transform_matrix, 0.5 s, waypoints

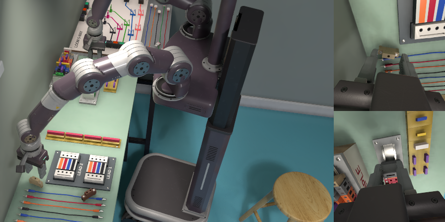R 482 -109 103, 0 0 -100, -98 -22 0, 29. L 445 524 74, 0 0 -100, -100 9 0, 45. Base. Camera -127 1296 1378, 12 -69 -72, -95 -28 11
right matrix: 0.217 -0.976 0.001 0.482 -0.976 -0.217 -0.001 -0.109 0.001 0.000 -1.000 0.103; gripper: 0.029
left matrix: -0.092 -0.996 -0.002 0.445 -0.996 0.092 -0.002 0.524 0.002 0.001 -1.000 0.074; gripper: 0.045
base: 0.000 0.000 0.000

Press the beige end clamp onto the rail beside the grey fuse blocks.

right matrix: 0.216 -0.976 0.003 0.482 -0.976 -0.216 0.005 -0.107 -0.004 -0.004 -1.000 0.067; gripper: 0.000
